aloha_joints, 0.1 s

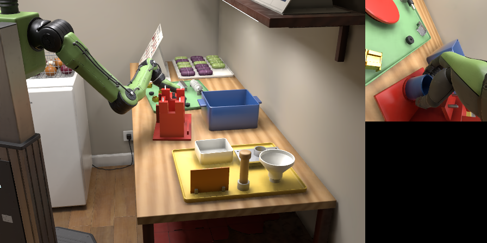R joints 8 40 98 -95 39, 443 -494 57, -28 -24 -93, 67 -74 -1, 50, tips 15 11 124, 24 77 125, 6 76 126, -10 43 56. Torso joints 764. Base. Camera -1222 -1060 763, 87 28 -40, 30 -95 -1
[0.147, 0.696, 1.718, -1.651, 0.676, 0.52, 0.015, 0.011, 0.124, 0.024, 0.077, 0.125, 0.006, 0.076, 0.126, -0.010, 0.043, 0.056, 0.764, 0.000, 0.000, 0.000]

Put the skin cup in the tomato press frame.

[0.146, 0.694, 1.715, -1.650, 0.676, 0.57, 0.015, 0.009, 0.124, 0.024, 0.080, 0.125, 0.006, 0.079, 0.125, -0.010, 0.042, 0.056, 0.764, 0.000, 0.000, 0.000]
